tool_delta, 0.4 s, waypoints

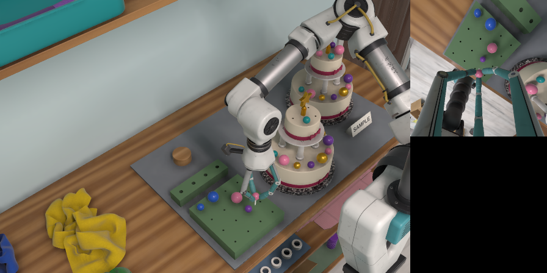R 96 1007 767, 0 100 0, 67 0 74, 16, tips 0 -13 200, 14 8 199, -12 7 200. Camera 1158, -3 71 70, 100 4 0

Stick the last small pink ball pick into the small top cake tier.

R543630406499500552485t500504499i494496498m506496498
